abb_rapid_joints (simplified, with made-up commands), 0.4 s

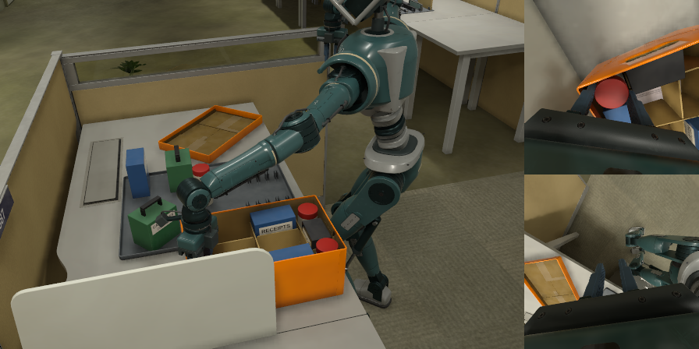R joints 129 76 -105 140 -67 98 -26, 275 -267 319, 1 0 -100, -100 0 -1, 26. L joints 83 92 -104 36 -73 76 -53, 196 806 151, 0 3 -100, 9 -100 -3, 54. Torso joints 398. Base. Camera -360 1485 949, 41 -74 -53, -89 -46 -4
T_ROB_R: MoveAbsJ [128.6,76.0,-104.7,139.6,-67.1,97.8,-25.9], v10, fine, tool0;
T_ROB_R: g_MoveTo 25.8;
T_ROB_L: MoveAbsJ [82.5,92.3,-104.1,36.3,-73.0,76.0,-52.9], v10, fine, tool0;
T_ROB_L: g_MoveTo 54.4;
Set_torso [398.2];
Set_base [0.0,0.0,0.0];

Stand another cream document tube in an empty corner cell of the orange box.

T_ROB_R: MoveAbsJ [128.6,75.9,-104.7,139.5,-67.0,97.8,-25.9], v10, fine, tool0;
T_ROB_L: MoveAbsJ [81.6,91.9,-105.2,35.6,-71.2,75.1,-53.4], v20, fine, tool0;
T_ROB_L: g_MoveTo 49.6;
Set_base [0.0,-0.1,0.0];
